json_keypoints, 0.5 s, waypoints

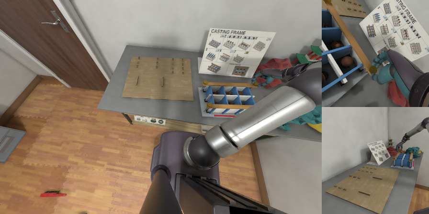R 533 -389 119, -1 0 -100, 84 55 0, 20, tips 11 29 124, 24 63 125, 7 65 125, -10 40 58, -21 40 53. Base. Camera 4 159 672, 44 6 -90, 14 -99 0
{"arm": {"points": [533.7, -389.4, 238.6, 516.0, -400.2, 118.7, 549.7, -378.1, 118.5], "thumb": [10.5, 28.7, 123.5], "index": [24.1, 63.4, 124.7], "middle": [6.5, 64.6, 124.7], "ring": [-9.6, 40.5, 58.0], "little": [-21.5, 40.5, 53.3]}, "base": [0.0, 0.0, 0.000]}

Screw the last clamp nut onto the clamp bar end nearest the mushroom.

{"arm": {"points": [533.5, -387.8, 241.2, 522.6, -381.5, 121.3, 543.4, -394.7, 121.2], "thumb": [18.2, 39.9, 121.2], "index": [23.1, 59.5, 123.7], "middle": [5.6, 59.0, 122.6], "ring": [-10.0, 42.7, 55.8], "little": [-21.4, 41.4, 51.4]}, "base": [0.0, 0.2, 0.000]}
